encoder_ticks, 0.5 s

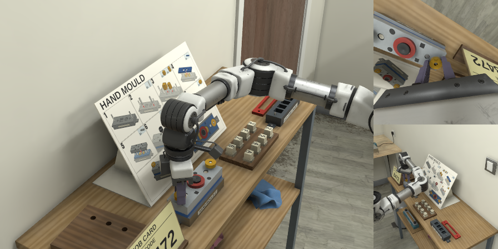R joints -9 96 -81 87 -84 99 -128, 581 447 80, 0 0 -100, -70 71 0, 29. Torso joints 598. Camera 8 1189 894, 50 -67 -55, -81 -59 -1
1945,3140,1127,3036,1087,3178,593,29,598

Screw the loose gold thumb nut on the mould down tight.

1950,3165,1101,3037,1113,3152,1319,21,598
